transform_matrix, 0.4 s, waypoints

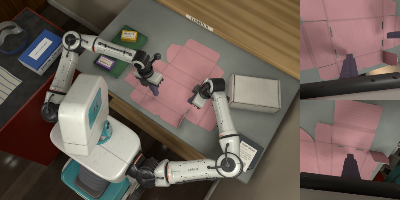R 451 -225 56, 0 27 -96, -100 -2 0, 0. L 402 -57 43, 0 -31 -95, -1 -95 31, 0. Base. Camera -35 -298 1204, 31 20 -93, 53 -85 0
right matrix: 0.023 -1.000 -0.004 0.451 -0.964 -0.023 0.266 -0.225 -0.266 -0.002 -0.964 0.056; gripper: 0.000
left matrix: 1.000 -0.012 -0.004 0.402 -0.012 -0.951 -0.309 -0.057 0.000 0.309 -0.951 0.043; gripper: 0.000
base: 0.000 0.000 0.000

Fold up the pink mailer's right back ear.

right matrix: 0.046 -0.999 -0.001 0.525 -0.997 -0.046 0.062 -0.303 -0.062 -0.002 -0.998 0.040
left matrix: 1.000 -0.012 -0.001 0.522 -0.012 -0.951 -0.310 -0.059 0.002 0.310 -0.951 0.042
